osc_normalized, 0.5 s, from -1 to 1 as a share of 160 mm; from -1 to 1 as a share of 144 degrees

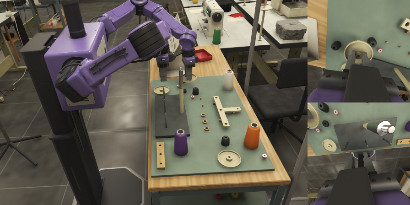R 374 45 1009, 0 0 -100, 5 -100 0, 30. L 515 224 901, 1 0 -100, 12 -99 0, 22. Base. Camera 343 -995 1589, -2 82 -57, 100 -3 -8

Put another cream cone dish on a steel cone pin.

[0.197, -0.674, -0.128, 0.001, 0.000, -0.063, 0.30, -0.455, -0.379, 0.205, 0.000, -0.001, -0.124, 1.00, 0.000, 0.000, 0.000]
